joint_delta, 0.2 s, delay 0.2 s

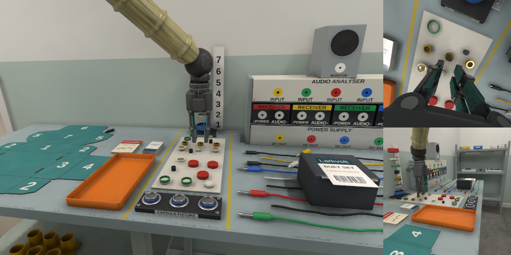R joints 116 6 -50 90 -125 52 130, 673 -677 55, -1 0 -100, -40 -92 1, 26. Torso joints 615. Base. Camera 5 -450 316, 91 -27 -31, -29 -96 -3

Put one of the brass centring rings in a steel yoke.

R475511502448497517519500 B500500500
